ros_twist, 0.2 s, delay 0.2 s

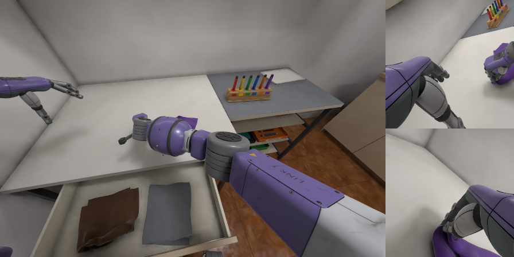R 579 254 841, 26 13 -96, 85 43 29, 0, tips 16 44 124, 22 52 126, 3 48 126, -13 47 122. L 495 434 1052, 18 -8 -98, -88 43 -19, 96, tips 15 12 123, 21 -106 124, 4 -106 125, -13 -107 122. Base. Head 0 49. Camera 157 0 1330, 66 0 -75, 0 -100 0

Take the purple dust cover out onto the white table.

right_twist: {linear: {x: 0.000, y: 0.000, z: 0.000}, angular: {x: 0.00, y: 0.00, z: 0.00}}
right_gripper: {position: 0.000}
right_thumb: {thumb_x: 0.000, thumb_y: -0.004, thumb_z: 0.008}
right_index: {index_x: 0.000, index_y: 0.000, index_z: 0.000}
right_middle: {middle_x: -0.002, middle_y: 0.006, middle_z: 0.000}
right_ring: {ring_x: 0.000, ring_y: 0.000, ring_z: 0.000}
left_twist: {linear: {x: 0.000, y: 0.000, z: 0.000}, angular: {x: 0.00, y: 0.00, z: 0.00}}
left_gripper: {position: 0.096}
left_thumb: {thumb_x: 0.000, thumb_y: 0.000, thumb_z: 0.000}
left_index: {index_x: 0.000, index_y: 0.000, index_z: 0.000}
left_middle: {middle_x: 0.000, middle_y: 0.000, middle_z: 0.000}
left_ring: {ring_x: 0.000, ring_y: 0.000, ring_z: 0.000}
cmd_vel: {linear: {x: 0.000, y: 0.000}, angular: {z: 0.00}}
head: {pan: 0.00, tilt: 0.00}
